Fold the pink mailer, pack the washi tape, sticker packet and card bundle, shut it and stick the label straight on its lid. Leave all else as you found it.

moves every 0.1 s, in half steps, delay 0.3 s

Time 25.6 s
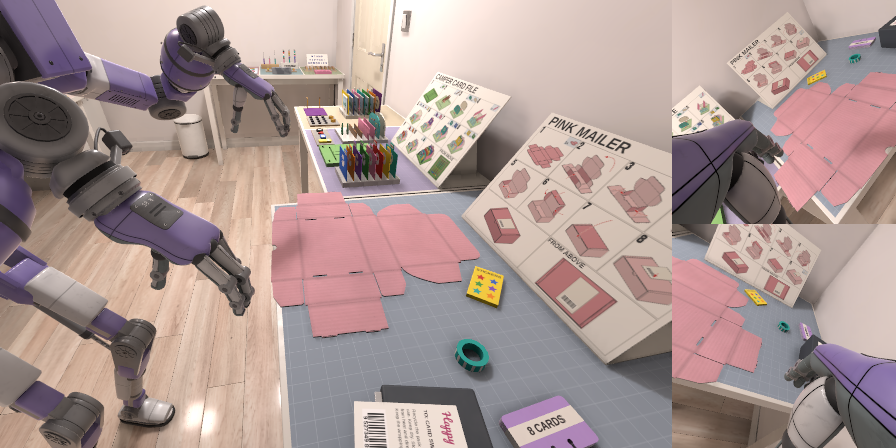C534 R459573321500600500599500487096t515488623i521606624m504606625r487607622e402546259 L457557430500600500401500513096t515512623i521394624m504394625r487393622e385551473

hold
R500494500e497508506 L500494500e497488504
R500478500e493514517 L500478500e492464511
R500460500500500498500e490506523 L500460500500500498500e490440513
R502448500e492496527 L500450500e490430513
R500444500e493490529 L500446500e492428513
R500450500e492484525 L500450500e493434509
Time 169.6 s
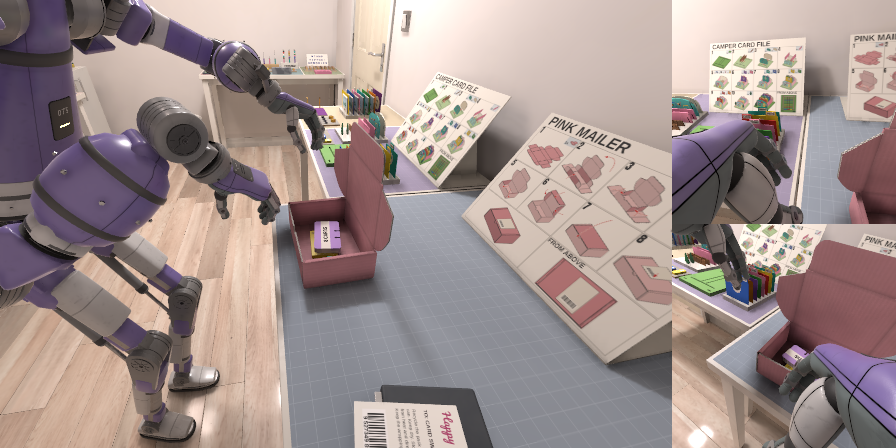C534 R458580377475593526590513541054t515513624i521581625m504581625r488582622e395566314 L486568437529588463422500438032t515477625i521430625m504430625r487429622e417530505

R569506477 L531506446
R585506469 L553506451
R581508470 L561502472
R569524477 L541500489
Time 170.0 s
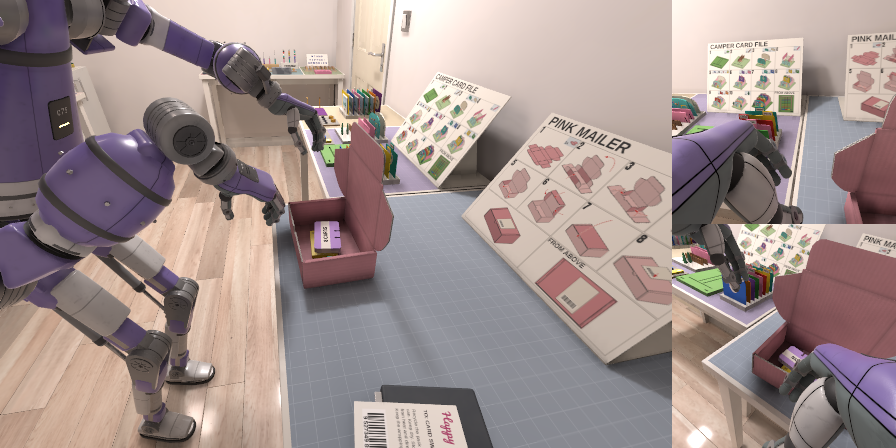C534 R465581375474593526590513541054t515513624i521581625m504581625r488582622e400565315 L489569431529588463422500438032t515477625i521430625m504430625r487429622e421533500

R553544482
R528562490
R507572496
R498550500
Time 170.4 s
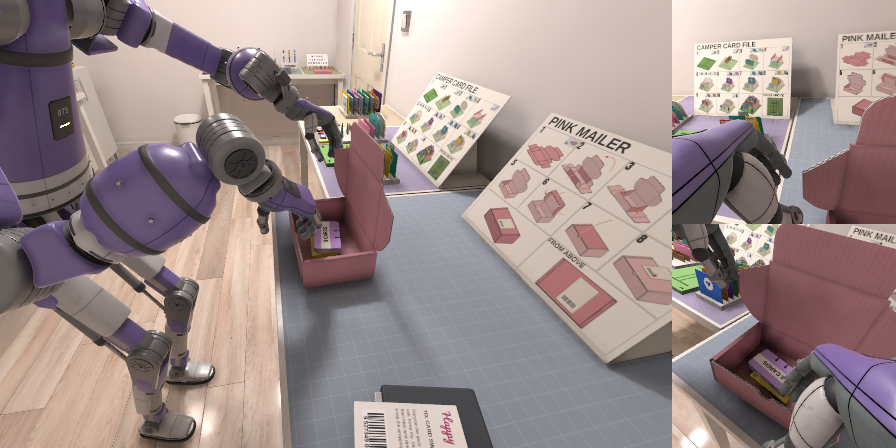C534 R481586369474593526590514541054t515513624i521581625m504581625r488582622e408562316 L498569427529588463422500438032t515477625i521430625m504430625r487429622e426535494

hold
hold
R500500500
hold
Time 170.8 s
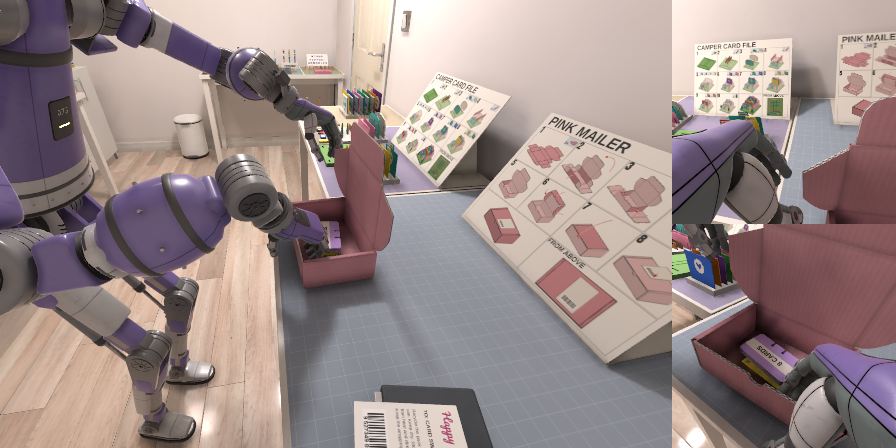C534 R482596369475593526590513541054t515513624i521581625m504581625r488582622e406564317 L498569427529588463422500438032t515477625i521430625m504430625r487429622e426535494

Le492520492
Le481546480
Le475560471
Le474560465
Le471562459
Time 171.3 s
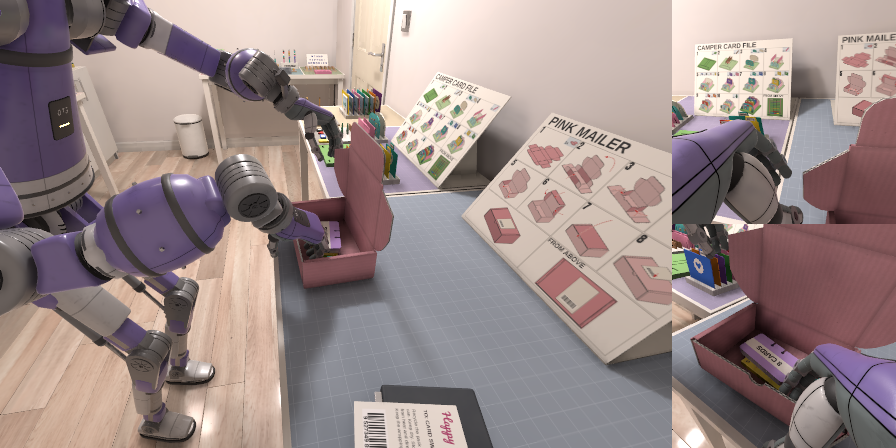C534 R482596369475593526590513541054t515513624i521581625m504581625r488582622e406564317 L498569427529588463422500438032t515477625i521430625m504430625r487429622e424540493

Le471560453
Le470558447
Le470554439
Le473546443
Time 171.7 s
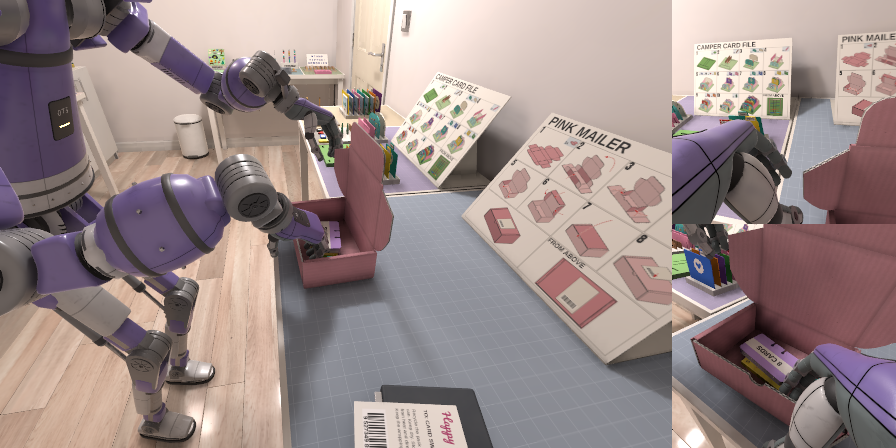C534 R482596369475593526590513541054t515513624i521581625m504581625r488582622e406564317 L498569427529588463421500438032t515477625i521430625m504430625r487429622e418553484

L500502500
hold
hold
hold
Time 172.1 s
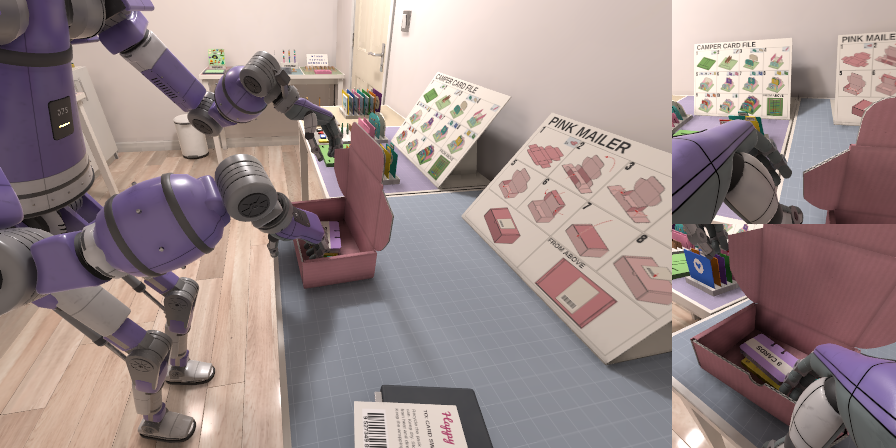C534 R482596369475593526590513541054t515513624i521581625m504581625r488582622e406564317 L498569427529588463422500438032t515477625i521430625m504430625r487429622e413562474

R500514502 L516500480500498500500
R501528504 L533500462
R500530502 L539500453
R500524502 L535498455t500496499i500502500m500502500r500503500
R500524500 L521498473t500494499i500504500m500505500r500506500
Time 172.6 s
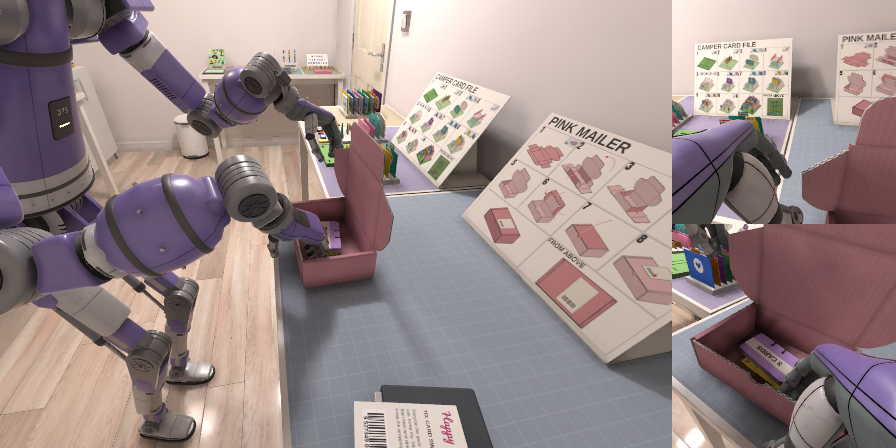C534 R482598369475593526590513541054t515513624i521581625m504581625r488582622e405564318 L500569424529588463422500437032t515477625i521430625m504430625r487429622e417562470

R498526500r499501500 Lt500495500i500504500
R494524499r498503501 Lt500497500i500504500m500505500r500506500
Rr498505502 Lt500497500i500504500m500505500r500506500
Rm500501501r497505502 Lt500496500i500504500m500505500r500506500
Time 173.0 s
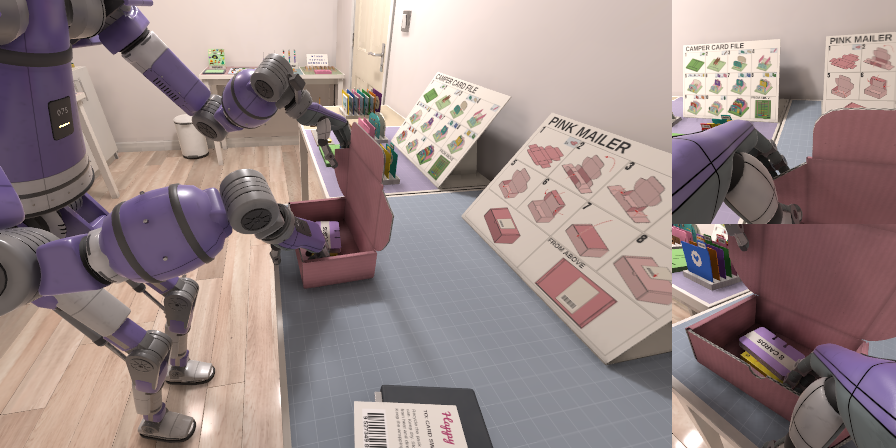C534 R483602370476593527591511541054t515513624i521581625m504581625r489578620e405565319 L506569417529588463422500437025t515473624i521432625m504433625r487433622e421561464

Rr497506502 L502500500500496500500i500505500m500505500r500506500
L502500498500484500500t500496500i500505500m500505500r500506500
Rr497507503 L499500494500474500500t500496500i500505500m500505500r500506500
Rr496508503 L496500491500470500500t500496500i500505500m500505500r500501499
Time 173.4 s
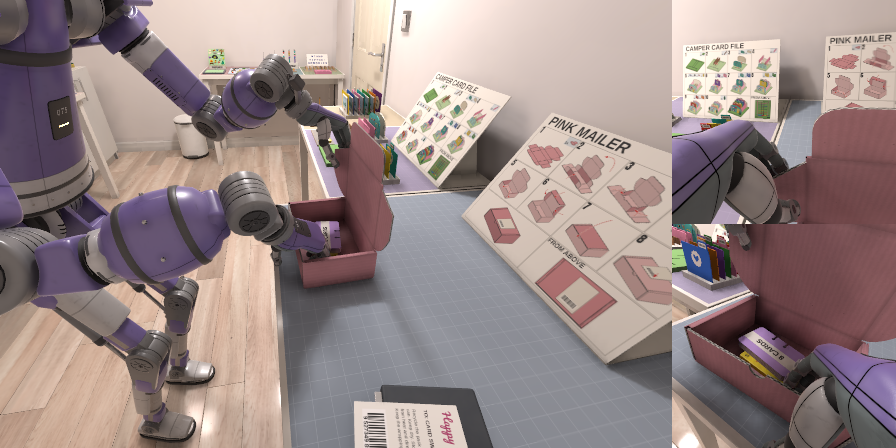C534 R483602370478594526591510541053t515513624i521581625m504580625r489578620e404565319 L506569417530588463422500437015t515469624i521437625m504439625r487440622e421561463

Rm499501501 L496500491500468500500t500496500i500505500m500505500
Rr496510503 L498500490500466500500t500496500i500505500m500505500
Rm500502501r496511503 L498502490502466500500t500495500i500505500m500500499
L497502488502466500500t500495499i500502499m501503499
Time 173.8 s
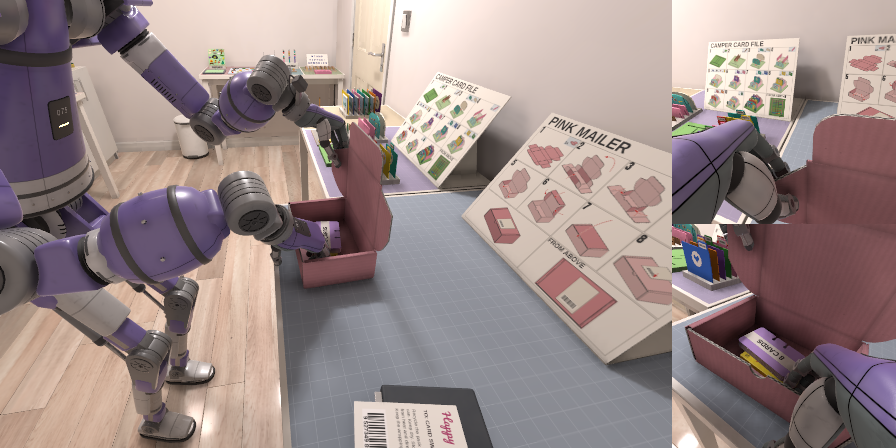C534 R483602370478594526591510541053t515513624i521581625m504581625r488578620e404565319 L505569416536588470436500423004t515464624i521444625m504445626r487444622e422562455

Rr496512503 L499502488500468502500t501486495i499507497m501506497r501502499
Rr496513503 L500502490500468502500t503478490i499512494m501510496r501504499
L500500490500470500500t503477489i499513494m500510495r501504498
Rr496514502 L500500492500480500500t503477490i498514494m500511495
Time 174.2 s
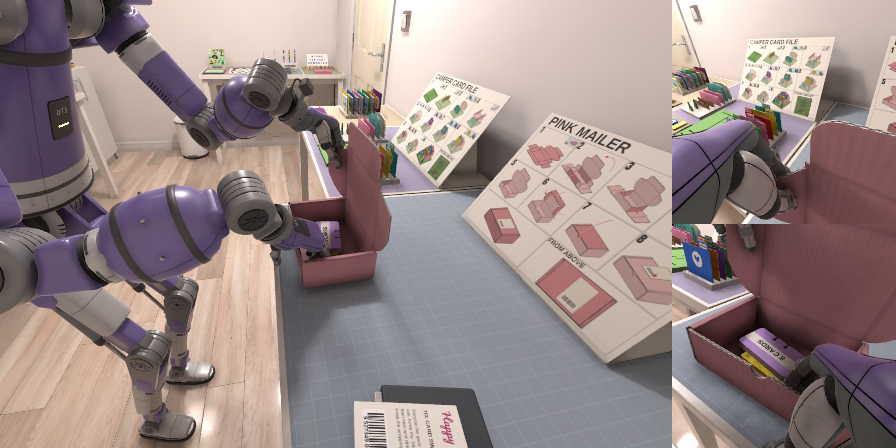C534 R482602370478594526591510541054t515513624i521581625m504581626r488578621e404565318 L504569415543588480458501409000t515461625i521447626m504445626r487442622e424562446

Rr495515502 L503500495t503477490
hold
Rr495516502 Lr500502500
Rm500500499r495517502
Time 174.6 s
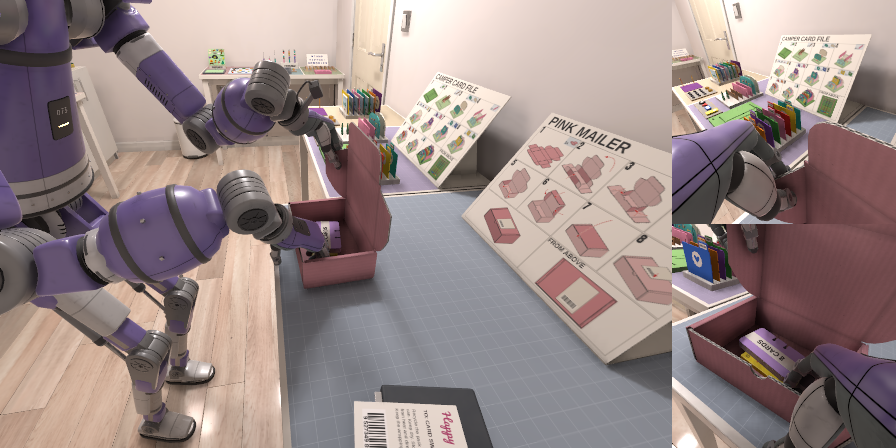C534 R483602370478594526591510541054t515513624i521581625m504582626r488578621e404565318 L504569414546588488474501403000t515460624i520448625m503446626r488444621e425561440

hold
Rm500499499r495518501 L504502499
Rm500499500 L506502499
Rr495519501
Rr495519501
hold
Rr495520501
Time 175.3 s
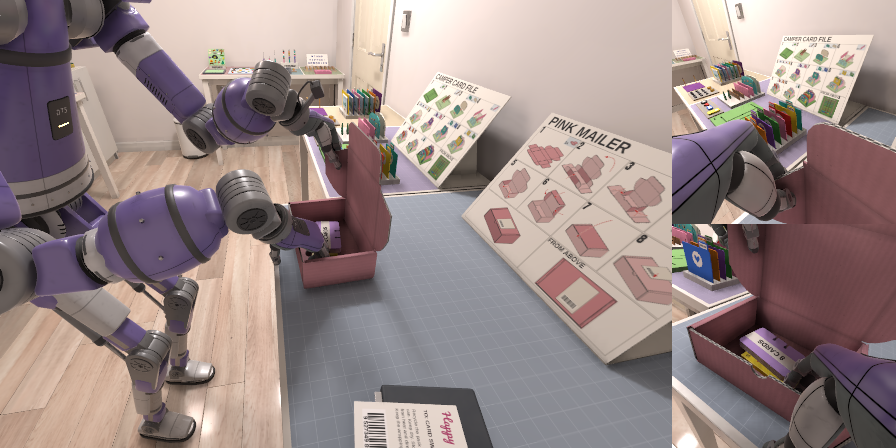C534 R482602370478594526591510540054t515513624i521581625m504581625r488579621e404565318 L504569414546588488474501403000t514460624i519448625m503447626r488444621e425560440

L506506499498502500500t502488496i501507498m501505498e504498507
Rr495521501 L508510500498504500500t500501500i500501500m500501500r500501500
L510516500500508500500i500499500m500499500r500499500
L512522499500508502500t500501500i499498500m500498500r500497500
Rr495521500 L505522505500514502500t500501500m500498500r500497500
Rr495522500 L491520514500526500500t500502500i499497500m500498500r500497500
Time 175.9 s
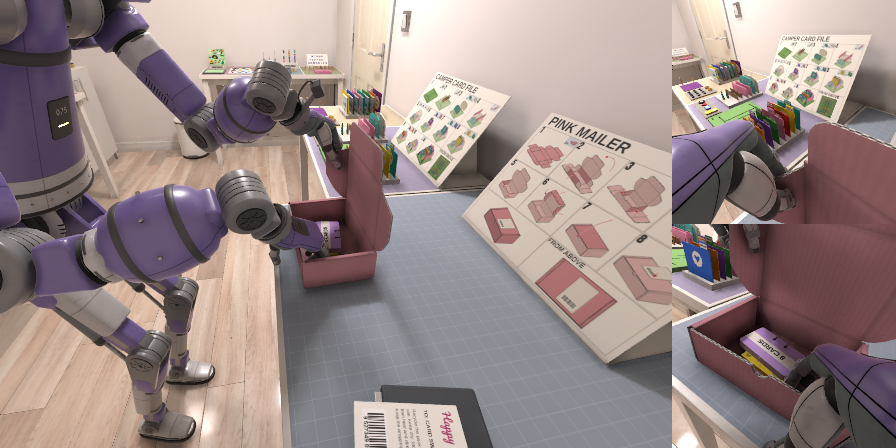C534 R482602370478594526591510540054t515513624i521581625m504581625r488580621e404565318 L505569414546588487472500404000t514462624i519447626m503446626r488444621e425561442

L480520523500534500500t501509500i500491500m500491500r500492500
L479518523500536500500t501514500i501486500m500486499r500491499
L477514515500536500500t501515500i502484500m500484500r500487499
Rr494522500 L475506499502534498500t500509500m501491499r500490500e471506554
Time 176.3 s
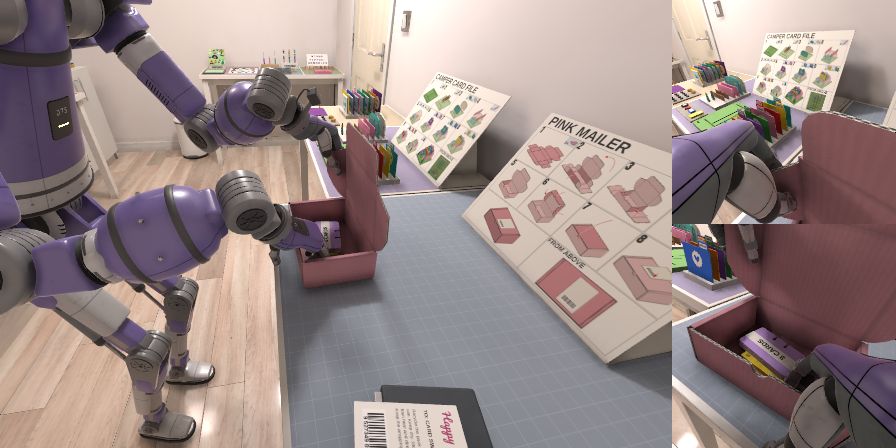C534 R482602370478594526591510540054t515513624i521581625m504581625r488580621e404565318 L503574416543588480458500409006t514464624i518445625m503442626r488439622e420564450

R500524498502500508500 L475504487503536497500r500496501
L478504482502536498500i501499500
L485504477501534496500
L492504471501534494500
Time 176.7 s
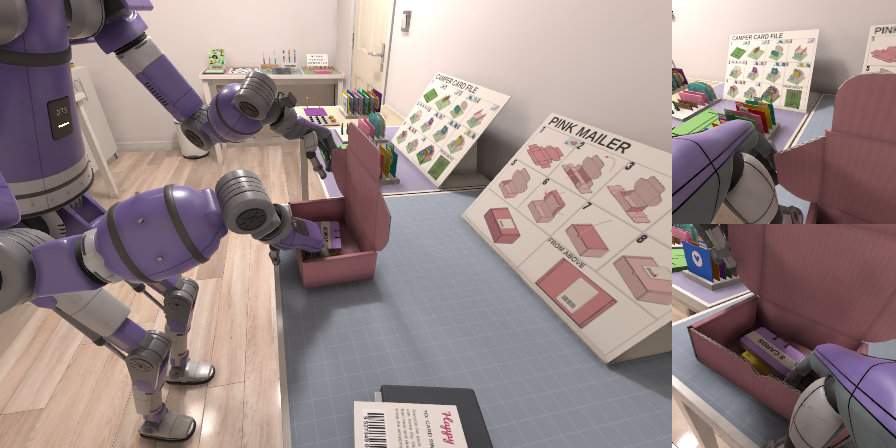C534 R482602370478594526591510540054t515513624i521581625m504581625r488580621e403565318 L497575417537588470435502424038t515479624i520427626m503426626r488425621e414566462

L500504465500530490500
L508506461501522487500i501503499
L520506459503512485500i501504499
L530508461504504481500i501504499e510502479
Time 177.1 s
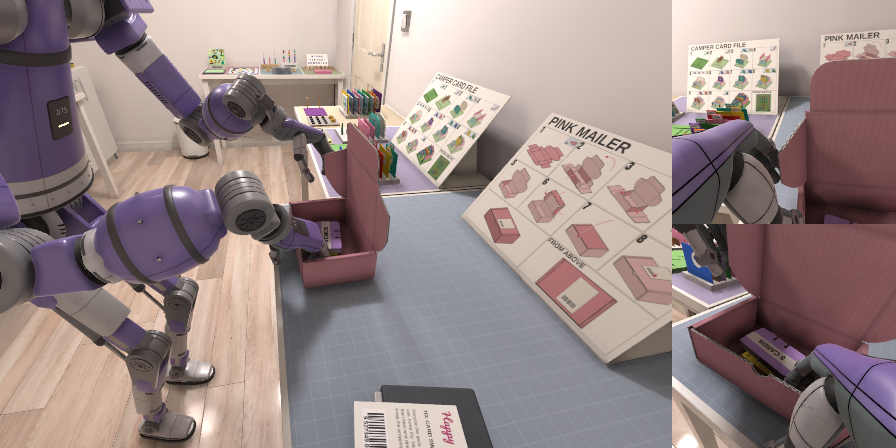C534 R482602370479594527591509540054t515513624i521581625m504581625r487581621e403565318 L493576412532587463418506444040t515480624i521424626m504426625r488426622e410566468

L536508469506498480500i501504500
Rr495520501 L540508479504498483500
L534506488503498487500
Rr496519501 Li500499500
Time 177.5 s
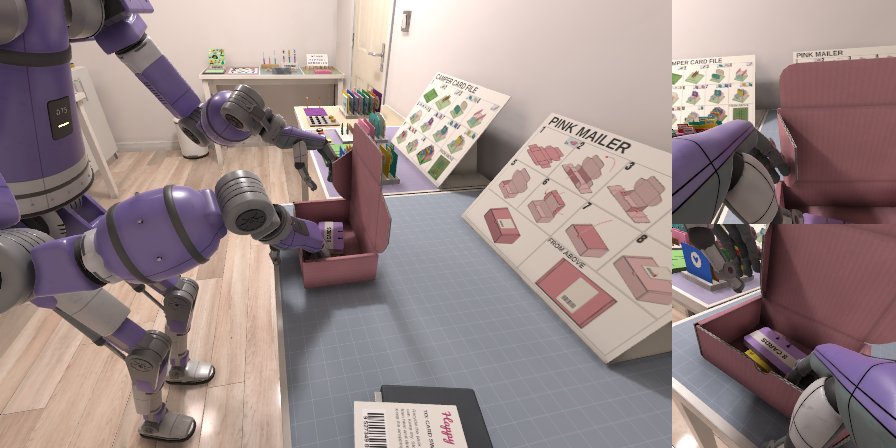C534 R482602370479594527591509540054t515513624i521581625m504581625r487582621e403565318 L498577404540583462415519451038t515480624i521428625m504426625r488426622e412566464

L495504497500500498500i500498500
Rr496518501 L468504493i500497500
R496502499 L453504490i500497501
R498462498 L455506492i500497501e475510508
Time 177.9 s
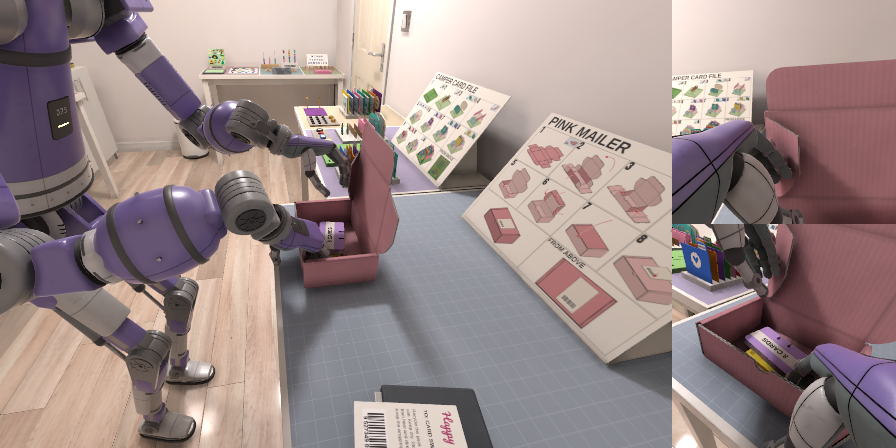C534 R482602370479594527591509540054t515513624i521581625m504581625r487583621e403565318 L503577402547581465418526450037t515480624i521430625m504426625r488426622e412567462

R502424502r497512500 L459506493
R504402501r502493501 L458506495i500500499m500501500
R516414488502502502500t500506500i500494500m500495500r504497499 L464504496i500501500
R542436468506504499500t500511500i500489500m500490500r503493499 L483504498
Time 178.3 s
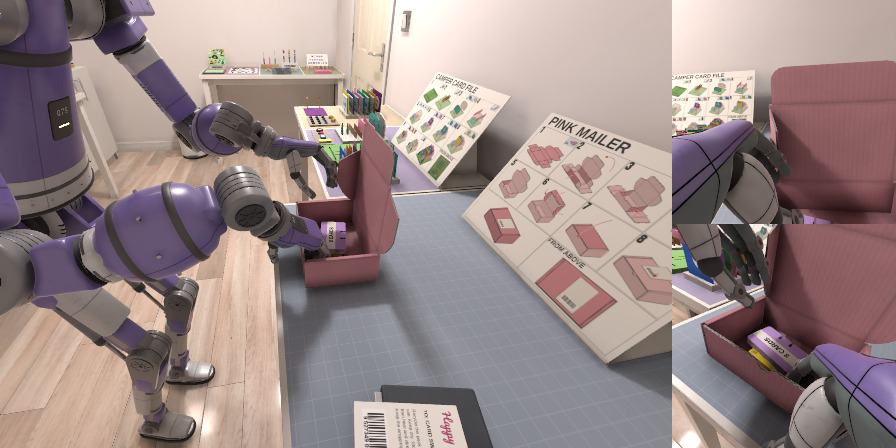C534 R482596369476593526591512540054t515513624i521581625m504581625r483599622e406564317 L493578400547581464418526450039t515480624i521426626m504426625r488426622e406569463

R565456453510506498500t500508499i500496500m500498500r502490499 L495506495501506506500t500506500i500494500m500494500r500494500
R575472449510508498500t500499500m500499500r501500500 L494504491503516516500t500507500i500492500m500492500r500492500
R577478448509510496500t500501500i500497500m500497500r500498500 L487504488505522521500
R578478446511510495500i500496500m500495500r500494500 L485504487505524523500
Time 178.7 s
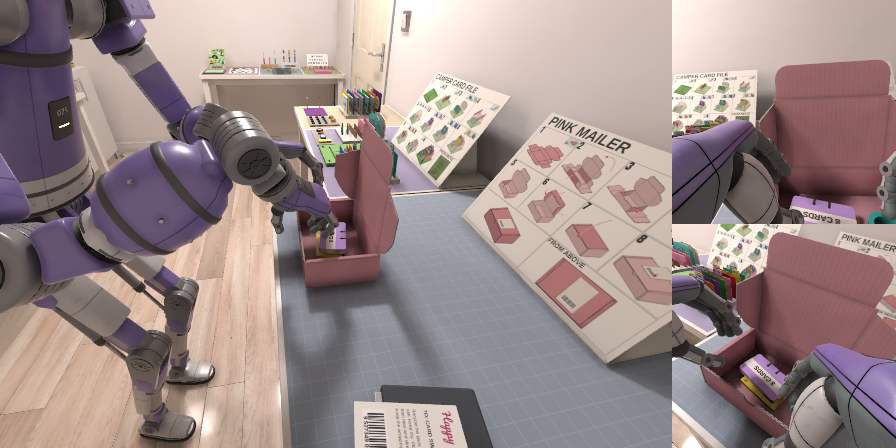C534 R488579365477593530592510538039t515520624i521573625m504574625r487592622e415558315 L487579399547581464417526451038t515480624i521427626m504427625r488426622e403570464

R578478444511510495500t500503500r500489500 L487504487505526523500
R578478446509510494500t500507499i500496500m500498500r500487500 L488504484505526523500e535480511
R581482458507510494500t501518496i500490498m500495499r500488500 L486506485506524525500
R586486481505508497500t500499500i500499500m500499500r500498500 L486506485506524525500
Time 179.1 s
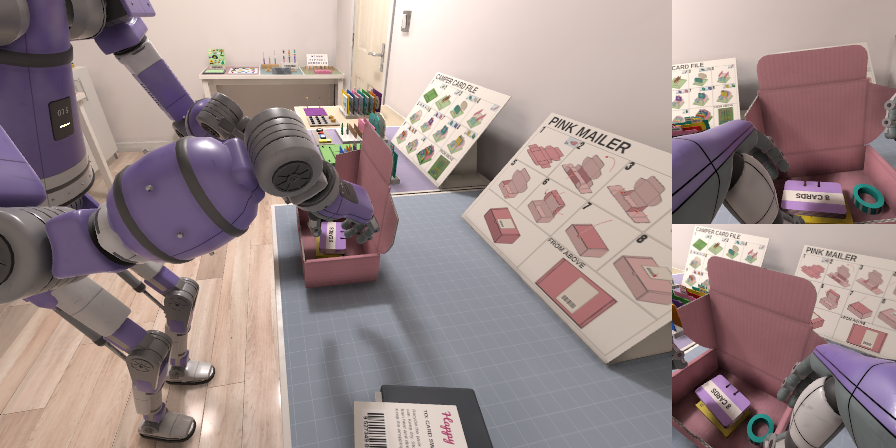C534 R506573354482590539594505533035t515521624i521571625m504571625r487585622e424551315 L484580396528588461407514466052t515487624i521419626m504419625r488419622e408567466

R567492497503504497500t499494501i500504500m500501500r500496500 L486514485505526523500
R531498503t499491502i500506501 L487526487505524523500
L487548488504520518500
L494574493502510510500
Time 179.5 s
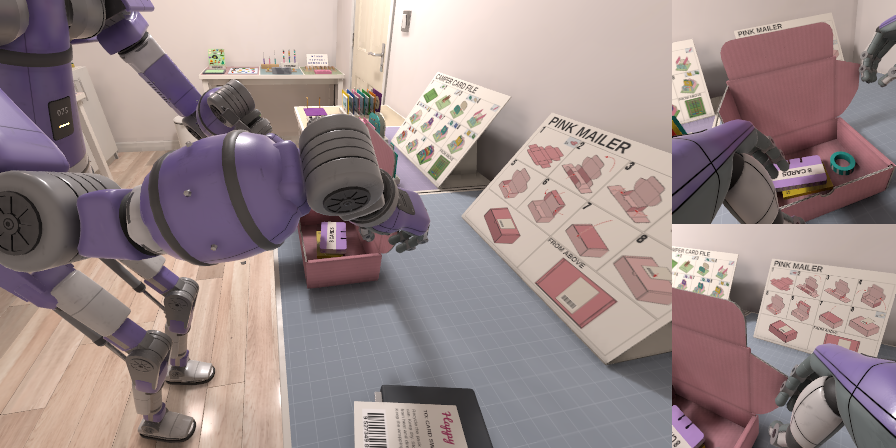C534 R524569347486588545596501527024t516529623i521566624m504569625r487575622e436541319 L480581393504592462401497484053t515487624i521419626m504419625r488418622e415564466

L498572498
L498534500
L498510500
Li500501500
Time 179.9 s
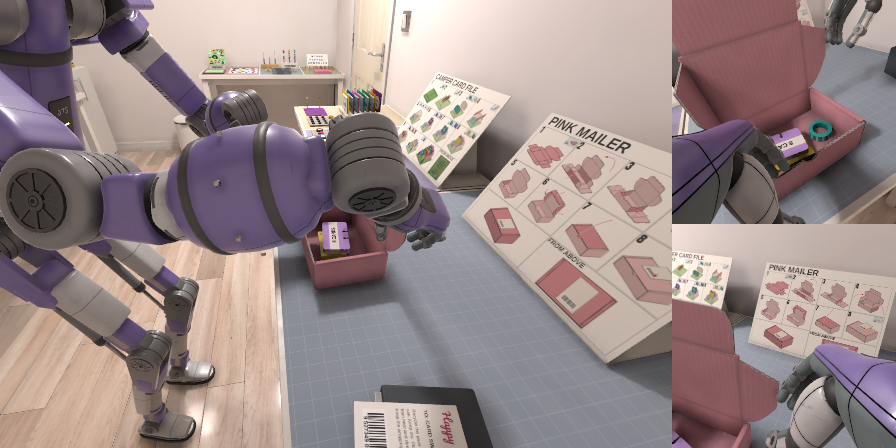C534 R526569347487588545596500527032t515523624i521570625m504570625r487571622e437541320 L477594391489593465401486495053t515487624i521418626m504419625r488418622e414565466

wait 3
L498500500
Li499502499
hold
hold
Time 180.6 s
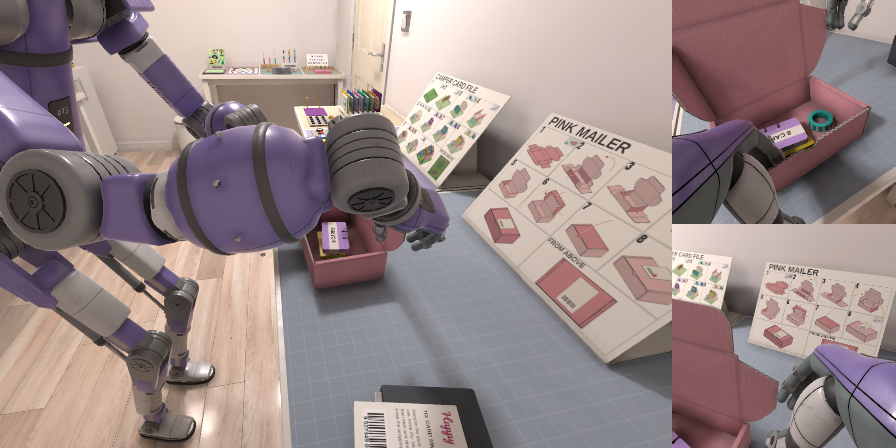C534 R526569347487588545596500527032t515523624i521570625m504570625r487571622e437541320 L477596391489593465401487495053t515487624i521418626m504419625r488418622e413565466

hold
R526500498500498500500 L509510496500498500500
R545500500500494500500 L518522490500494500500
R528500525 L516526490500494500500i501499501
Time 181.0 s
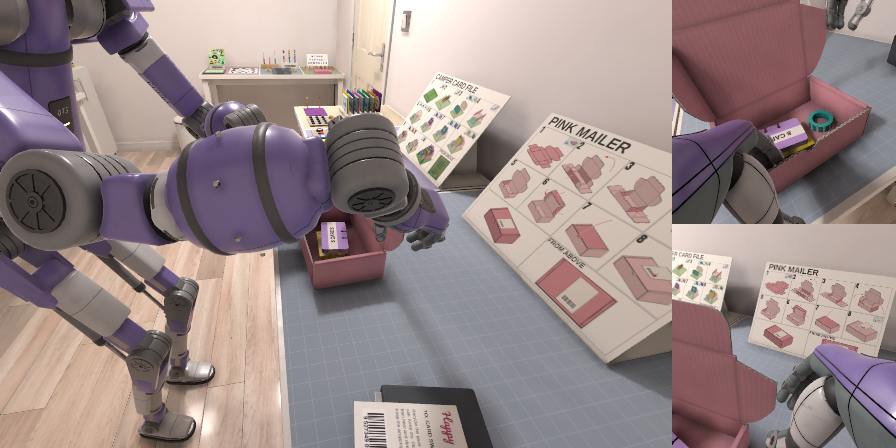C534 R526569347487588545596500527032t515523624i521570625m504570625r487571622e437541320 L477596391489593465401487495053t515487624i520420625m504419625r488418622e413565466

R496502546 L509528496
R480500560 L503526497500498498500e498502498
R480498556 L500524498
R491502533 L496524499
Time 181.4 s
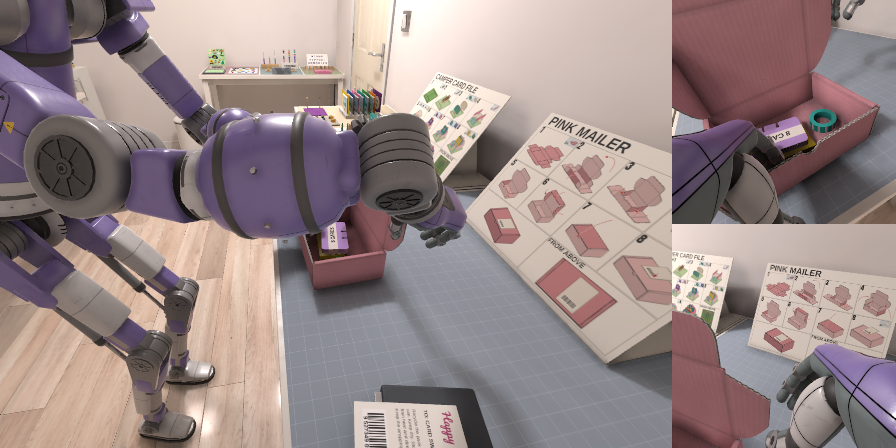C534 R531569352486588545595500530032t515523624i521570625m504570625r487571622e442536324 L480601389490593465401487492053t515487624i521419625m504419625r488419621e413566463

R500502510 Lr499496502
hold
Rt500504500i500498500m500498500r500496500 Lr498495502
Rt500506500i500496500m500496500r500494500 Lm500498501r498494502
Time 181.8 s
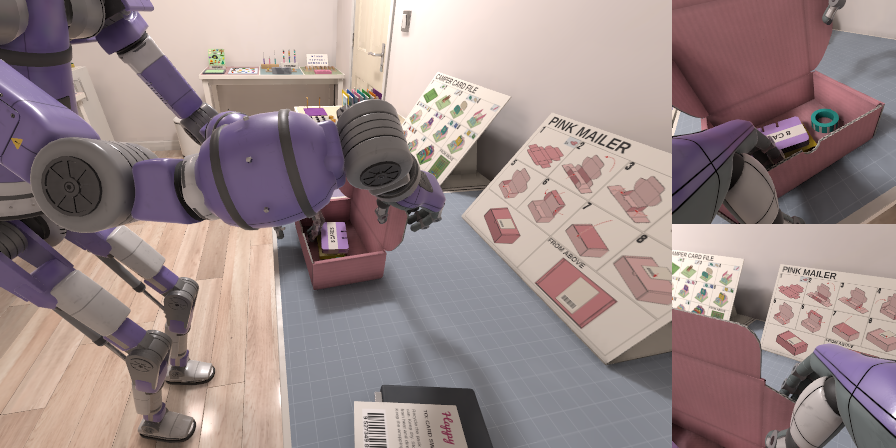C534 R528569360486588545596500529032t515523624i521570625m504570625r487571622e440540326 L481602389494594465401490491052t515487624i521419626m504420625r489422620e413566463

Rm500496500r500494500 Lr498493503
Rt500505500i500496500m500495500r500494500
Rt500504500i500496500m500496500r500494500 Lr498492503
Rt500504500i500496500m500495500r500494500 Lr497491503
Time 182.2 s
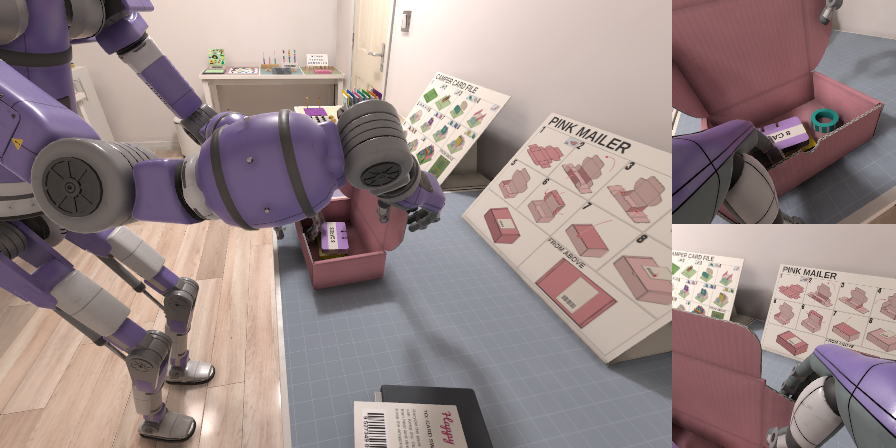C534 R528569360486588545596500530024t515528624i521567625m504567625r487565622e440540326 L481602389494594466401490491053t515487624i521419626m504420625r488422620e413566463

Rt500504500i500496500m500495500r500494500
R502502500t500504500i500496500m500495500r500494499 Lm500498501r497490503
Rt500504500i500496500m500495500r500494499 Lr497489503
Rt500504500i500496500m500495500r500495500
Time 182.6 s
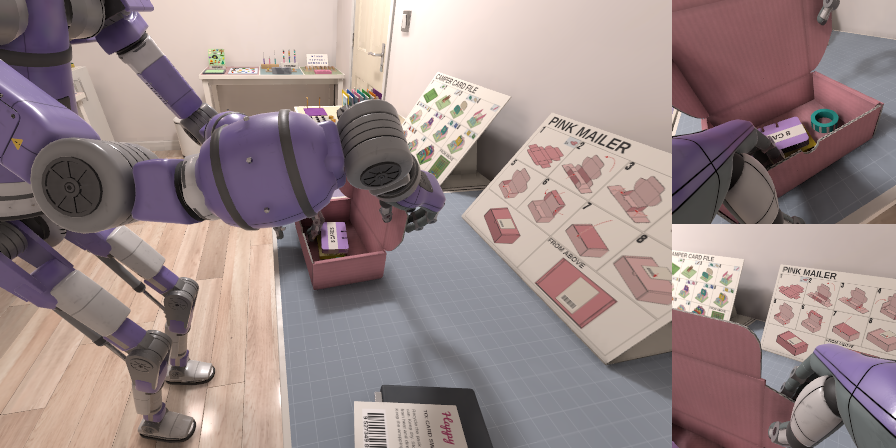C534 R528569360486588545596500530013t515533624i521562625m504561625r487558622e440540326 L481602389494594466401490491053t515487624i521419626m504419625r488422621e413566463

Rt500505500i500496500m500495500 Lm501499500r497488503
Rt500505500i500496500m500495500
Rt500500499i500495500m500496500 Lm500500499r497487502
Rt500499499i500495500m500499500r500500499 Lm499501499r497486502
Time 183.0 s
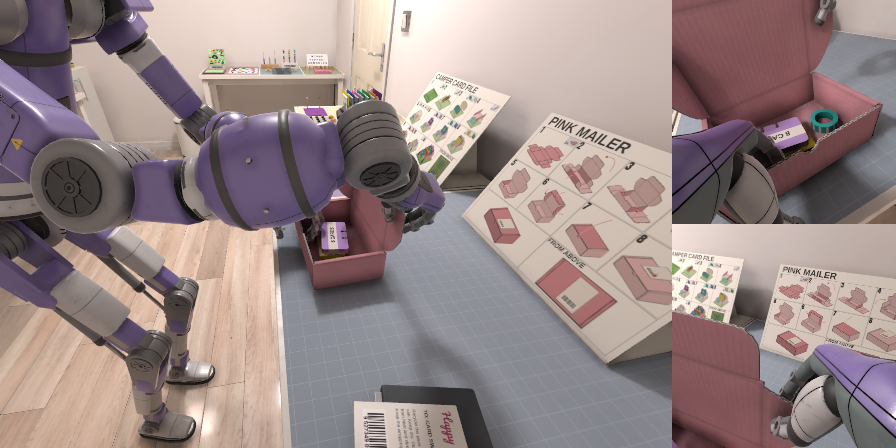C534 R528569360486588545596500530003t515538625i521557625m504554625r487552622e440540326 L481602389494594466401491491054t515487624i521419626m504418626r488421621e413566463

Rt500507498i500498499m500498499r500498499
Rt501518495i500495497m500496498 Lr497485502
Rt503526490i499491495m501494497r501497499
Rt503527488i499487494m501492496r501496498 Lr497484502
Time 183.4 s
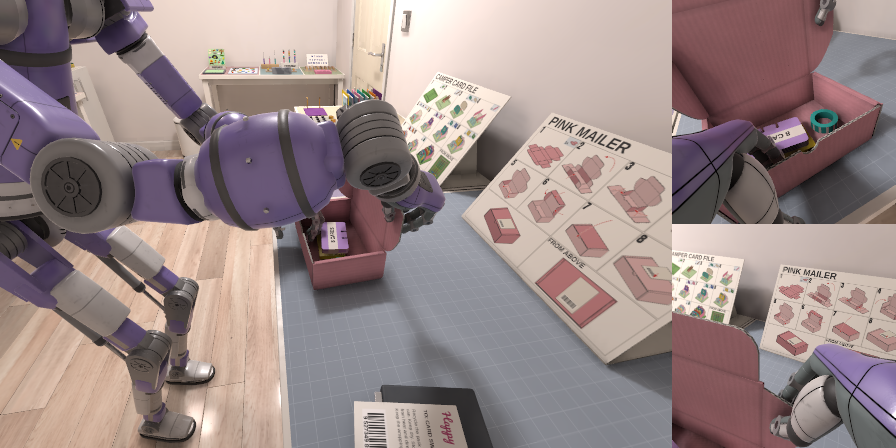C534 R528569360486588545596500530000t515537624i521553626m504552626r487551621e440540326 L481602389494594466401491491053t515487624i521419626m504418625r487421621e413566463

hold
Rt503525489 Lr497483501
hold
Lr497483501
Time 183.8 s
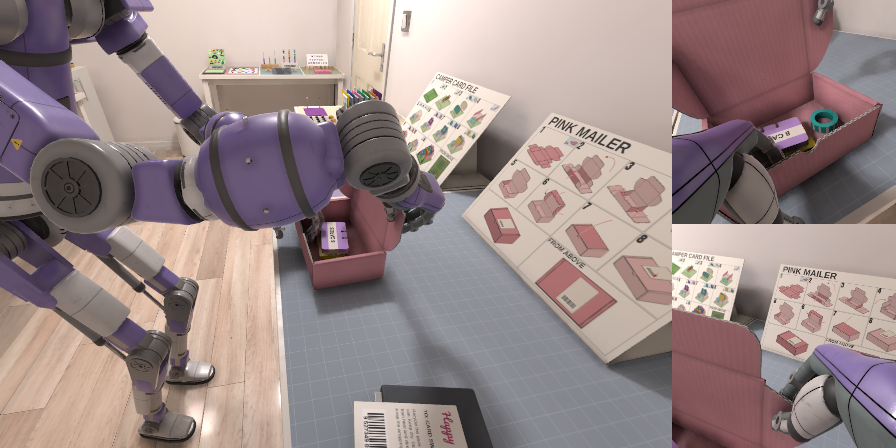C534 R528569360486588545596500530000t516541624i522554625m504552626r487551621e440540326 L481602389494594466401490491053t515487624i521419626m504419625r487420621e413566463

R502500500500502500500 Lr497483501
R498502498500516502500 Lr498482501
R496502499500530502500
R493502497500536500500
R492502500500536500500 Lr497481501
R492502500500536500500
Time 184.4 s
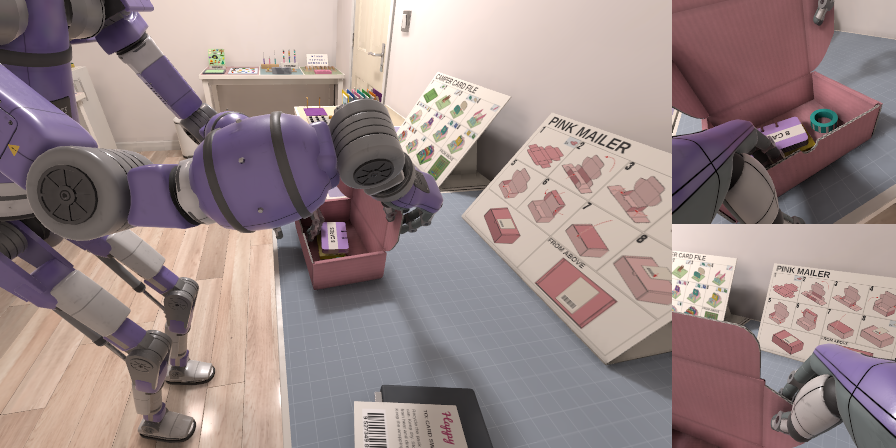C534 R527569359491588546598500518000t516541624i522554625m504552626r487551621e436544325 L481602389494594466401490491053t515487624i521419626m504419625r488420621e413566463

R492502500500536502500
R492502502500536502500 Lr497481501
R492500502500536500500
R493502504500536500500 Lr497480501
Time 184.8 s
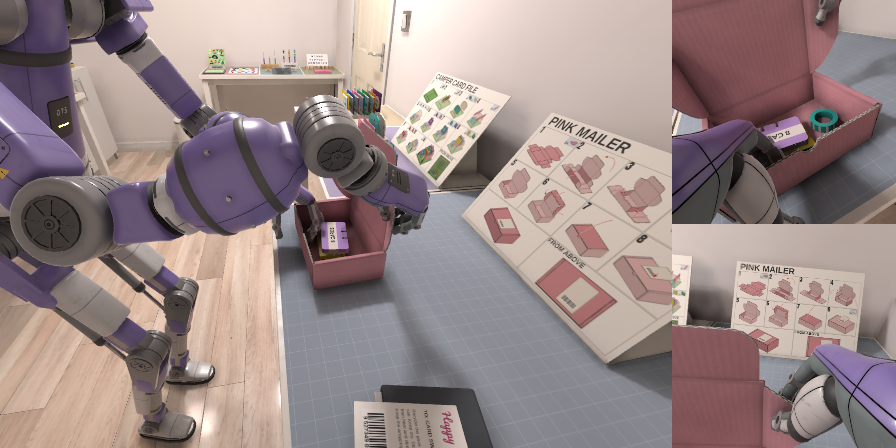C534 R525569359504588546600500491000t516541624i522553625m504552626r487551621e430551325 L481602389494594466401490491053t515487624i521419626m504419625r488420621e413566463

R493502504500538502500
R493502504500538502500
R493502506500536502500
R495502505500536500500e495510522
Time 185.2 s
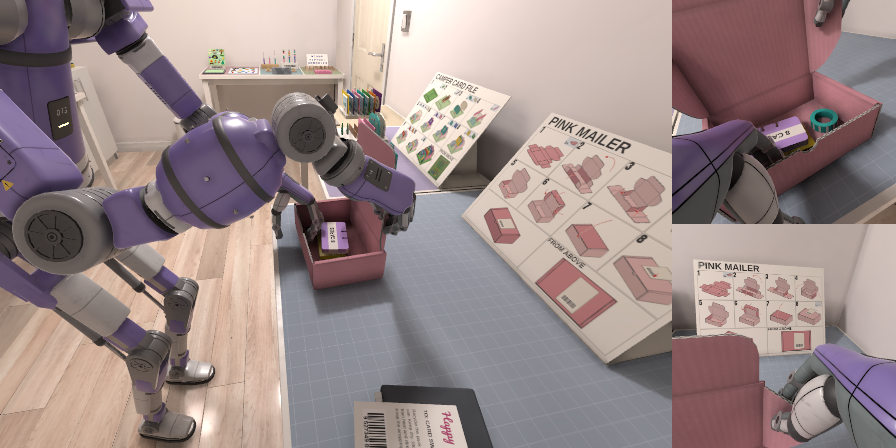C534 R523569360517588543593500464000t515541624i522553625m504552626r487551622e426556328 L481602389494594466401490491053t515487624i521419626m504419625r488419621e413566463

R495502505500536500500e499504513
R495500505500536502500e506498507
R495500507500534502500e510496506
R499500504500520500500
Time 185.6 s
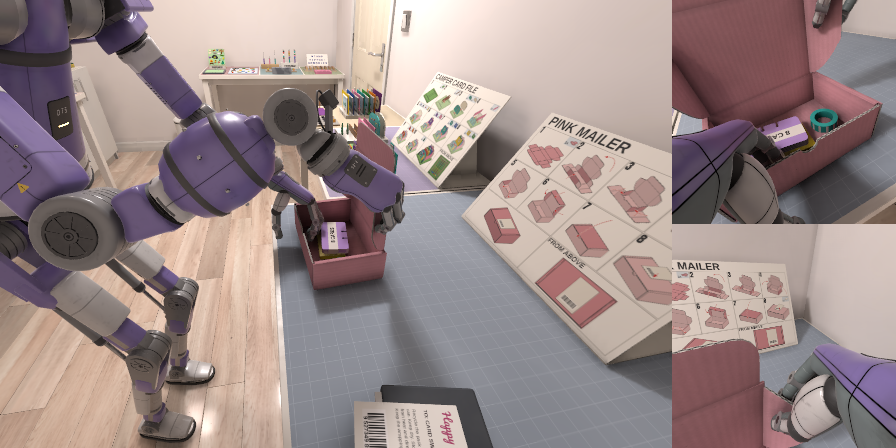C534 R522569360529588537580499440000t516540624i522553625m504552626r487551622e424559333 L481602389494594466401490491053t515487624i521419626m504419625r488419621e413566463

R502500502502508500500
Ri498488495m500491495r501495497
hold
Lr497480501
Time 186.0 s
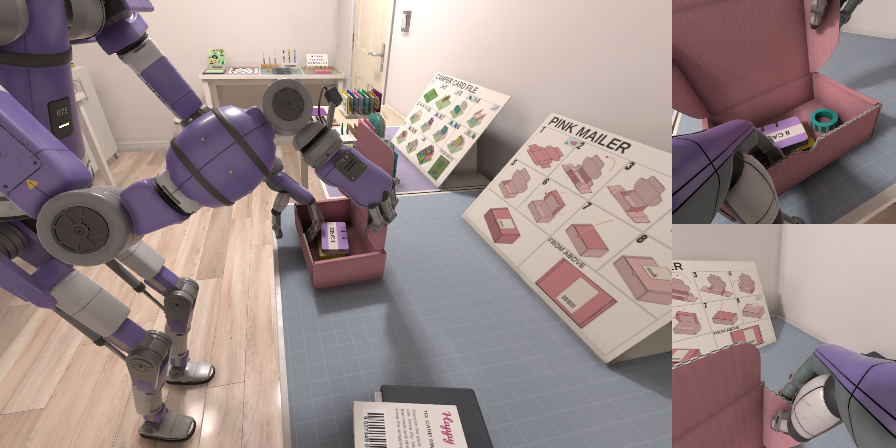C534 R521569361534588532569500428000t515540624i522553625m504552626r487551621e425559334 L481602389494594466401490491053t515487624i521419626m504419625r488419621e413566463

hold
R503502497
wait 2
R506508499500496502500t502519492i500491496m501493496r501497499
R508514500500494502500t501507498i500497499m500498499r500499500 Lr496480501
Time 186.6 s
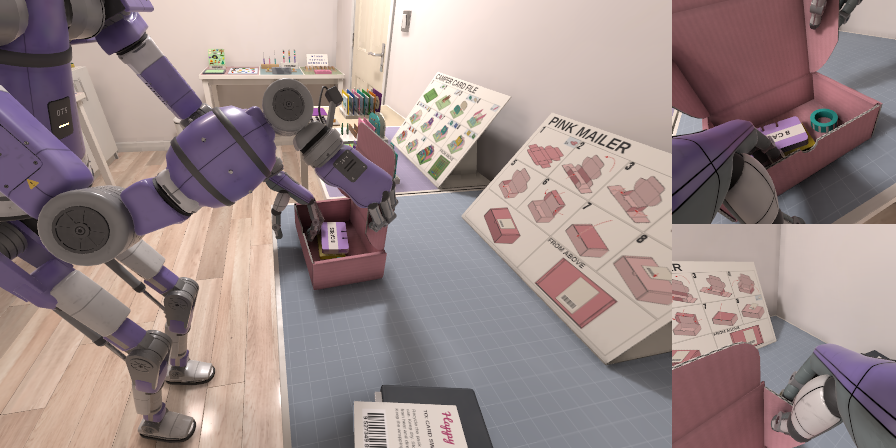C534 R521569361535588533569500428000t515540624i520553625m503552625r488551621e425559334 L480602389494594466401490491053t515487624i521419626m504419625r488419621e413566463

R508520500500492502500t500499500i500501500m500501500r500501500
R506526501498490502500t500499500i500502500m500501500r500501500
R502530489498480502500t500499500i500502500m500502500r500502500 Lr497480500
R497526476500468500500t500499500i500503500m500502500r500502500
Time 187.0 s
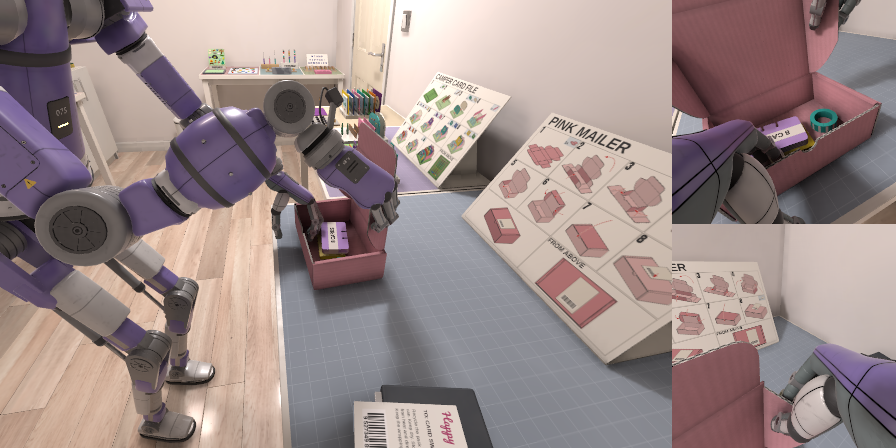C534 R522569361533588534572500431000t515539625i520554625m503553625r488552621e425558333 L480602389494594466401491491053t515487624i521419626m504419625r487418622e413566463

R493522467502464500500t500496499i500506500m500507500r500507500
R491516469502464500500t500489499i500511501m500512500r500513499e481490441 L500524502
R481510480500464498500t500485500i501515501m500511500r500517500
R474506492500466498500t500487500i501512500m501513500r500513500
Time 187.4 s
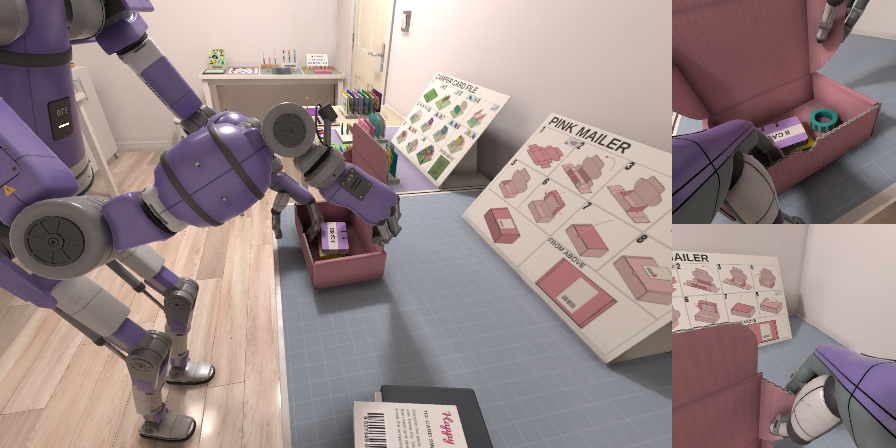C534 R521575357525588540585500447006t515536625i520557625m503557625r488556621e421559325 L480602389494594466401490491053t515487624i521419626m504419625r487418621e413566463

R471504500499466496500t500493500m501508500
R475504506501464496500
R478502513503464495500i500499500
R482504520505468493500
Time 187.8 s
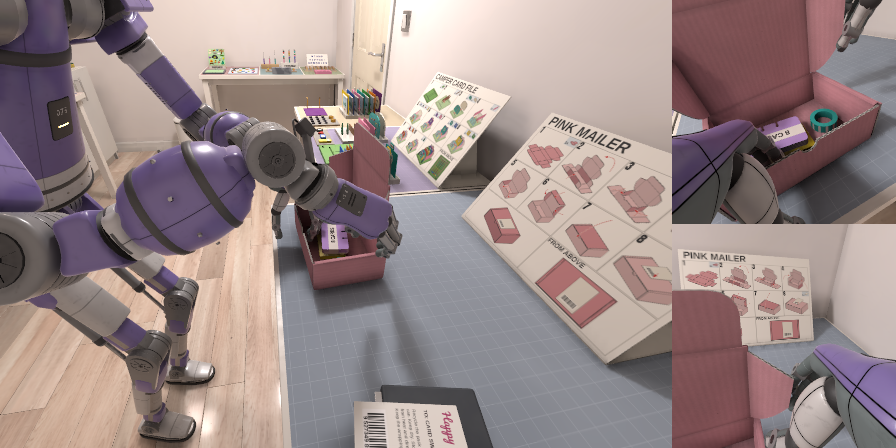C534 R515576355516588544596497471037t515521624i521574625m504572625r487573621e416557315 L480602389494594466401490491053t515487624i521419626m504419625r487419621e413566463

R487506532506476489500i500497500
R491506541505484487500i501496500
R501508549504492483500i501496500
R511508549506498480500i501495500
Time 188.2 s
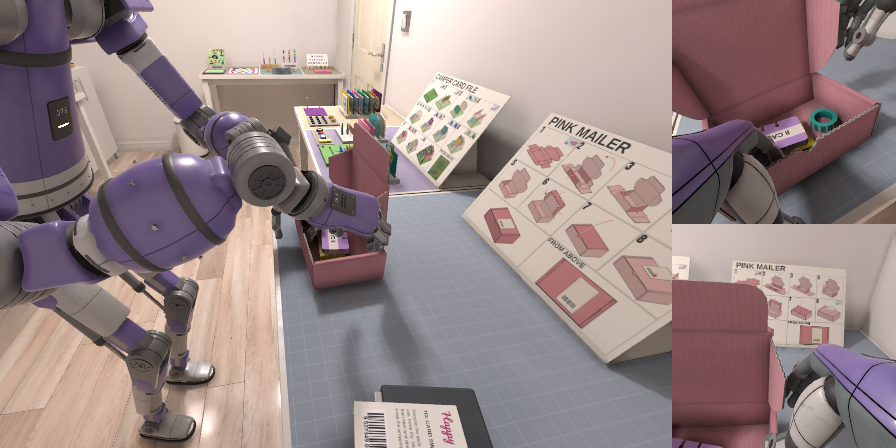C534 R510576359510586550599491494040t515520624i520576626m504573625r487574621e413557310 L480602389494594466401490490053t515487624i521419626m504419625r487419621e413566463

R522510542506500482500
R528510533505502485500
R520506518502502491500i501501500
R505504505
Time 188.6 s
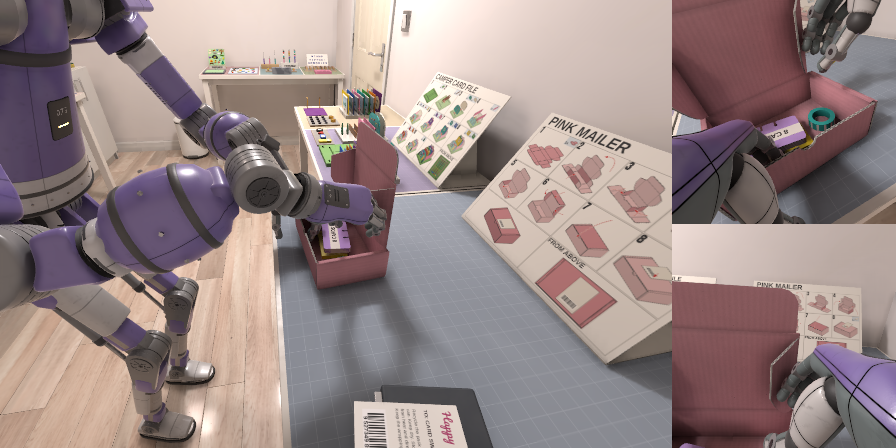C534 R512577369520582553597478497037t515520624i521570625m504574625r487574621e411561316 L480602389494594466401490491053t515487624i521419626m504419625r487417621e413566463

R482502494i501503500 Lr497483501
R462504488 Lr497484501
R458506485i500503500
R462504484500500500500t500498500i500505500m500502500r500503500 Lr497485501
